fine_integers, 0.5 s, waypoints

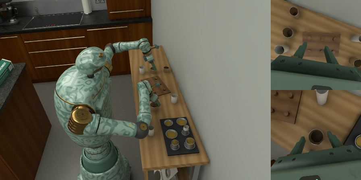R 413 181 69, 29 36 -89, 77 -64 -1, 76. L 399 503 162, 34 9 -94, 26 -97 0, 59. Base. Camera 453 -898 1028, -12 78 -62, 99 10 -6
41302,18067,6871,-25933,-12225,-6277,7559,39903,50309,16197,-30219,-3957,-5444,5943,0,0,0

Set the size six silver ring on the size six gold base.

41166,18196,3658,-25936,-12222,-6274,7559,39896,50305,16203,-30217,-3960,-5441,5943,0,-1,-1
